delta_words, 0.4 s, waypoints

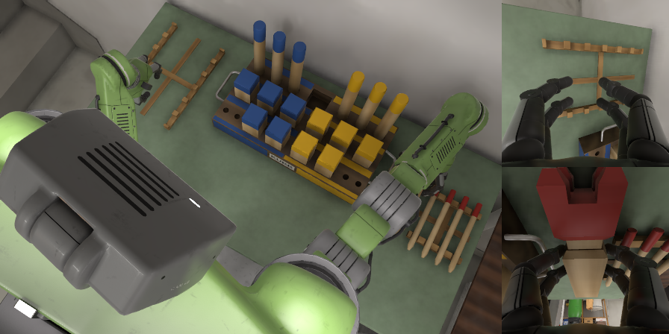R 400 1156 338, -17 93 -32, 87 0 -49, 53, tips 18 -35 147, 18 35 147, -18 35 147, -18 -35 147. L -295 1096 597, 3 91 41, 51 -37 78, 38, tips 18 27 147, 18 -27 147, -18 -27 147, -18 27 146. Base. Camera 1199, -1 95 31, 100 2 0

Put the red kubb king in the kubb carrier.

R up 15 tipaway 0 close 18t500523493i500466488m500465488r500535488 L tipaway 0 close 1t500500500i500500500m500500500 B500499500
